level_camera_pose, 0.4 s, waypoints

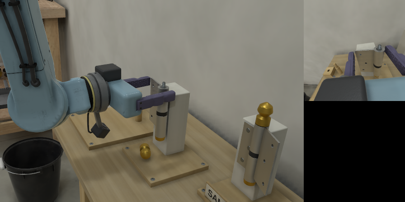R -1 232 574, 83 0 55, 55 -1 -83, 67. Camera 371, 2 43 90, 100 -5 0
R500558393583500555555499417067

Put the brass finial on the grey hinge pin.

R496556391583512555555499417067
